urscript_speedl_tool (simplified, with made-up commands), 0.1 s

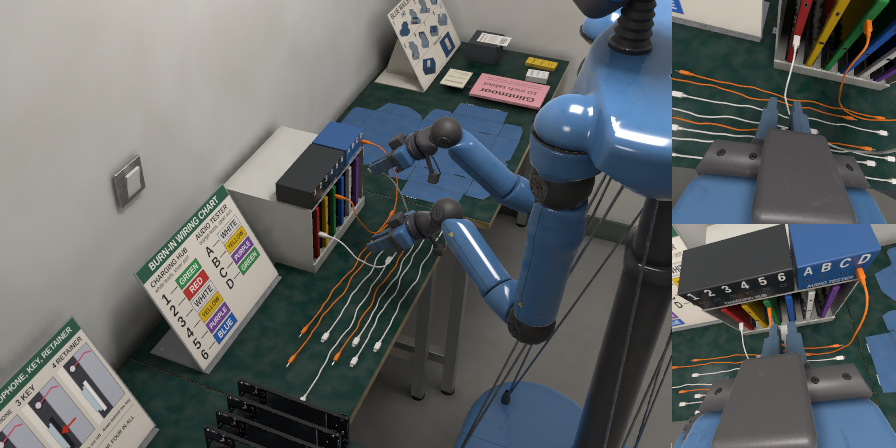R 97 1144 1690, -70 64 32, 42 1 91, 12. L 91 1266 1534, -70 64 31, 40 0 92, 20. Base. Camera 1395, 0 62 79, 100 1 0

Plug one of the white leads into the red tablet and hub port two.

right: speedl(in_tool([0.001, -0.140, 0.005, 0.00, 0.00, 0.00]), a=5)
right: rq_move(255)
left: speedl(in_tool([-0.042, -0.199, -0.053, 0.24, 0.00, -0.21]), a=5)
left: rq_move(199)
set_base([0.000, 0.000, 0.00])
